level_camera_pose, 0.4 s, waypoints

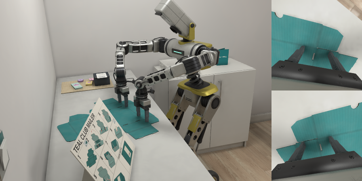R -117 712 1602, 1 100 0, 51 -1 -86, 80. L 5 712 1392, 0 100 0, 50 0 -86, 80. Base. Camera 1534, -2 37 93, 100 5 0
R471678651501600500551499414080 L501678598500600500550500414080 B500500500

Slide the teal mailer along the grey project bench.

R476680653500600500551500414080 L506680601500600500550500413080
